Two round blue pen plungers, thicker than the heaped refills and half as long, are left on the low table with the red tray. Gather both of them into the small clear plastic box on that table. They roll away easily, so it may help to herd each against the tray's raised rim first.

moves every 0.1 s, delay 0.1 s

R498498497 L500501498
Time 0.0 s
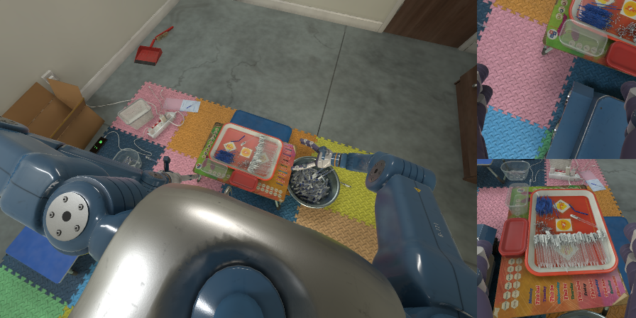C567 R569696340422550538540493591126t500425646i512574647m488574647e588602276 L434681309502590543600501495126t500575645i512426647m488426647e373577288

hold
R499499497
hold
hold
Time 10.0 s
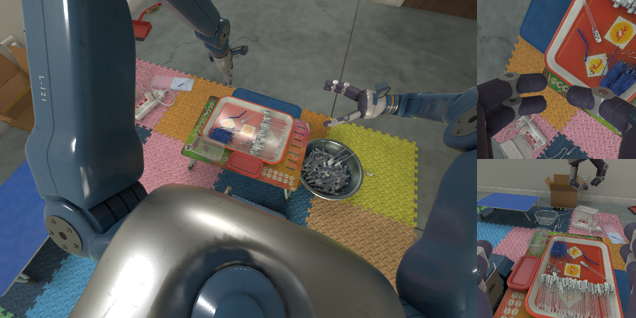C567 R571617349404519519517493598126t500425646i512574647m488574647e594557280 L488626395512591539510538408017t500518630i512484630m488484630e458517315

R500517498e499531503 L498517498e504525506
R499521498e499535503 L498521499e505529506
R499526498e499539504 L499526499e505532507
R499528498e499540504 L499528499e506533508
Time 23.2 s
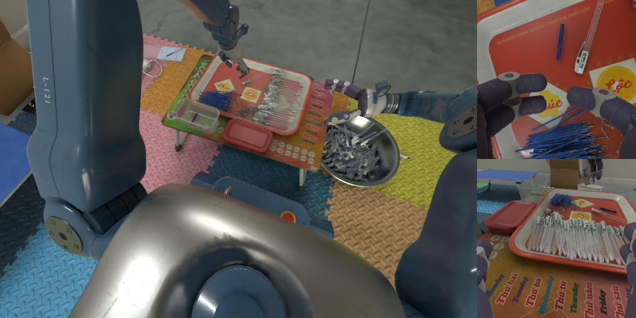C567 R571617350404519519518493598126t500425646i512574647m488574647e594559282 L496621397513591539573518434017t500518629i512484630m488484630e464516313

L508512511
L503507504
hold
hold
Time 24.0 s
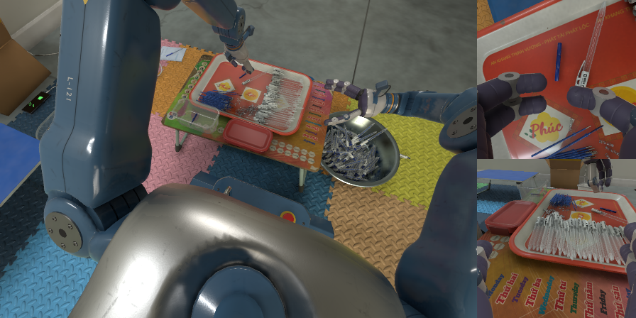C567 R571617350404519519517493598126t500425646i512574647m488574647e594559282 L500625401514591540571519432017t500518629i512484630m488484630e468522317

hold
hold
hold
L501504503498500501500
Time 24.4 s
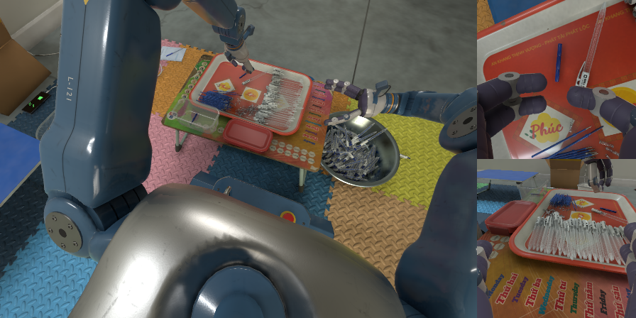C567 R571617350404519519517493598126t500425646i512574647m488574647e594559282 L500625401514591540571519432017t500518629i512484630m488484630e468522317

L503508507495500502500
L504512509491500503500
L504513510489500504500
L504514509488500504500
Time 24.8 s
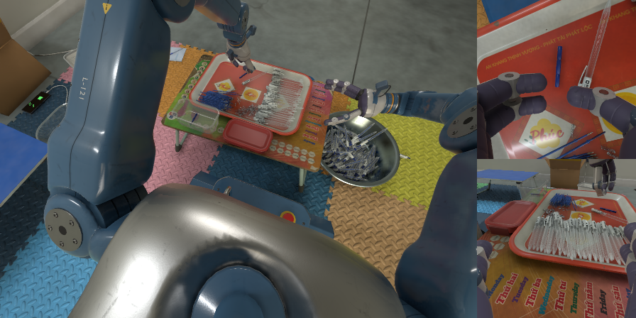C567 R571617350404519519518493598126t500425646i512574647m488574647e594559282 L501628404511594531571515431017t500518629i512484630m488484630e469527320

L503515508487500504500
L502516506487500504500
L501518503488500505500
L500519500490500504500
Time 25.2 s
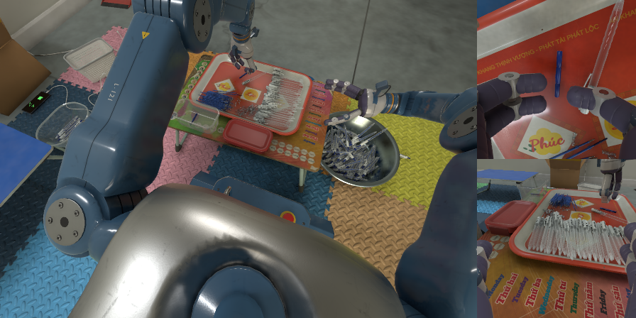C567 R571617350404519519518493598126t500425646i512574647m488574647e594559282 L502634407506599515570507429017t500518629i512484630m488484630e472543327

L500518498493500503500
L499516497
L499513496499500500500
L498507495
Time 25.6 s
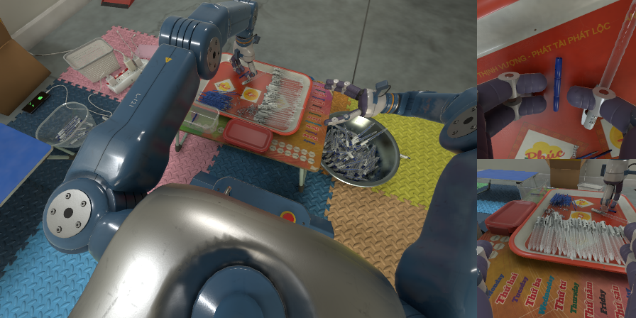C567 R571617350404519519518493598126t500425646i512574647m488574647e594559282 L503641408502600504570502428017t500518629i512484630m488484630e474560331

Lt500500501
hold
hold
hold
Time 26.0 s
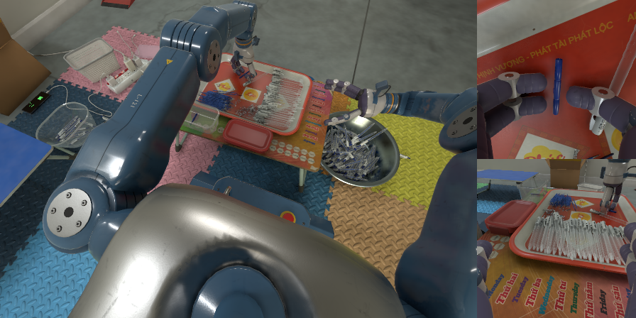C567 R571617350404519519518493598126t500425646i512574647m488574647e594559282 L502643408502600504570501428017t500517629i512484630m488484630e474562331

L498501496m500499501
Lt500501501
hold
Lt500496501i500504500m500504501
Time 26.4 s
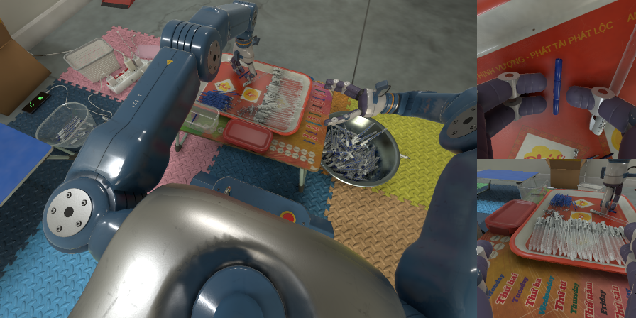C567 R571617350404519519517493598126t500425646i512574647m488574647e594559282 L503643408502600504570501428016t500517629i512484630m488484630e474562331

hold
Lt500496500i500505500m500505500
Lt500496500i500505500m500505500
Li500505500m500505500
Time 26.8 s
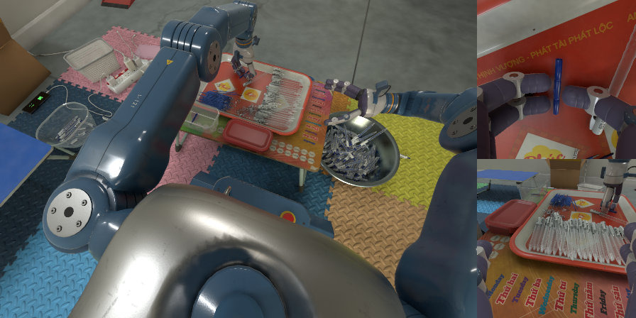C567 R571617350404519519517493598126t500425646i512574647m488574647e594559282 L503642408502600504570502428008t500513629i512488630m488488630e474562331

Lt500497500i500505500m500504500
Lt500497500i500505500m500504500
Lt500501500i500500501m500504500
Lt500500499i500501499m500501500
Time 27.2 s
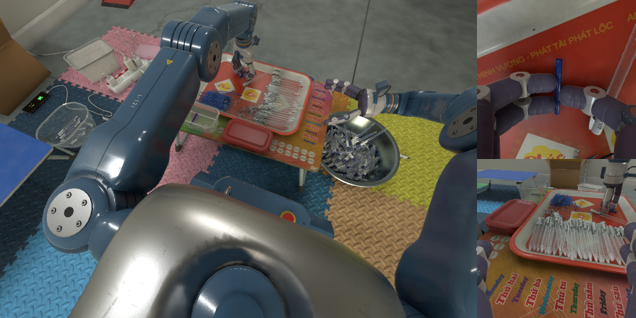C567 R571617350404519519517493598126t500425646i512574647m488574647e594559282 L503642408502600504570502428001t500511629i512492631m488492630e474562331

Lt500498498i500502498m500501499
hold
Lt500497499i500502499
hold
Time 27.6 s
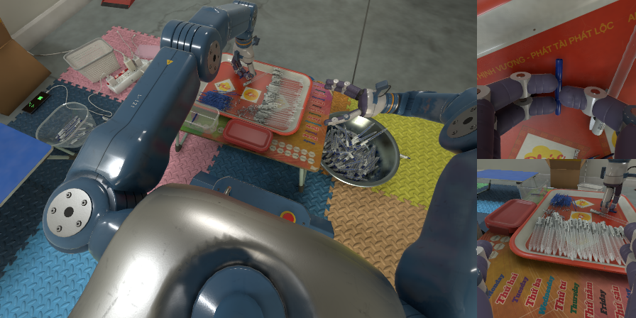C567 R571617350404519519517493598126t500425646i512574647m488574647e594559282 L502643408502600504570502428001t500511628i512493630m488493630e474562331

hold
hold
hold
hold
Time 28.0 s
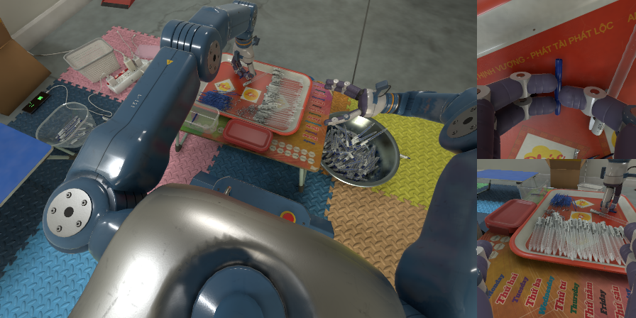C567 R571617350404519519517493598126t500425646i512574647m488574647e594559282 L503643408502600504570502429001t500511629i512492630m488493630e474562331

hold
hold
L498495495
L498489495
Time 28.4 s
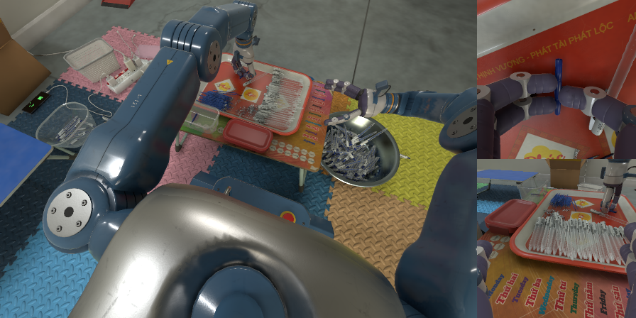C567 R571617350404519519517493598126t500425646i512574647m488574647e594559282 L503642408502600504570502429001t500510629i512492630m488493630e474562331

L498481495
L497476495501500500500m500502499
L494473492503498499500
L491472487505497499500
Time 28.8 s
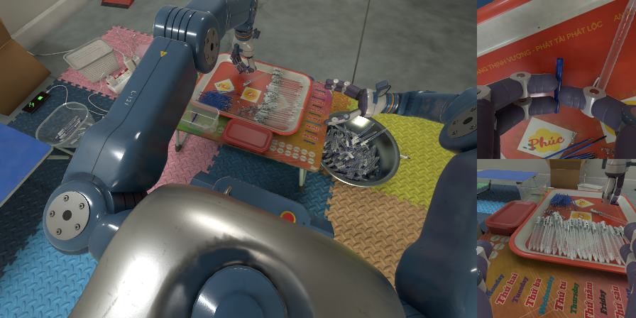C567 R571617350404519519517493598126t500425646i512574647m488574647e594559282 L502636408502600504570502428001t500510629i512493630m488492630e474556331

L487473482507496498500
L480477475508494498500
L473481467508492499500
L469487460506491500500
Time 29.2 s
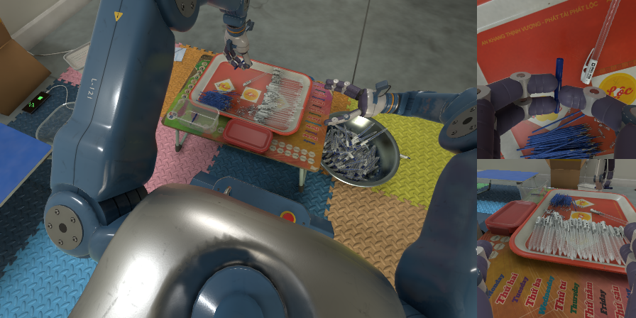C567 R571617350404519518517493598126t500425646i512574647m488574647e594559282 L496624400504599516575507435001t500510629i512493630m488493630e469532323

L467492457505491501500
L465496455503491502500
L464498454502491504500
L465500456500490506500
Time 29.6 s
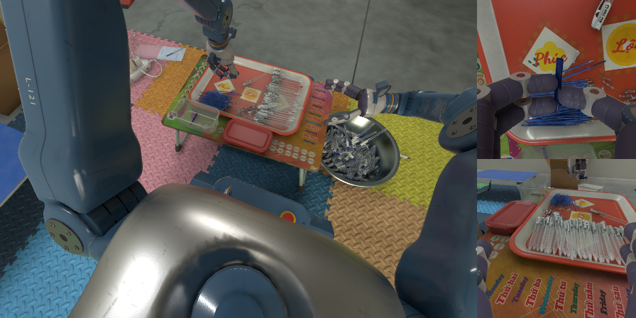C567 R571617350404519518517493598126t500425646i512574647m488574647e594559282 L482620383501597523583512445001t500510629i512493630m488493630e459513311

L465502457498489508500
L464504457496489510500
L464507457494489512500
L466509459494490512500
